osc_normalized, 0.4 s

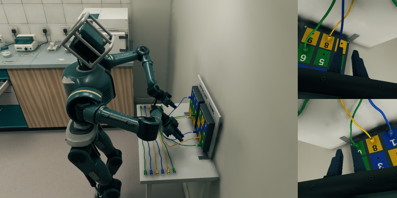R 530 -155 107, 67 -24 -71, 34 94 1, 21. L 529 126 130, 68 20 -71, -28 96 0, 21. Base. Camera 272 -1084 1016, 6 82 -56, 100 -7 1

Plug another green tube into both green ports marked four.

[-0.179, -0.272, 0.113, 0.006, 0.008, -0.419, 0.61, -0.168, 0.287, 0.071, -0.006, -0.006, 0.469, 0.61, 0.000, 0.000, 0.000]
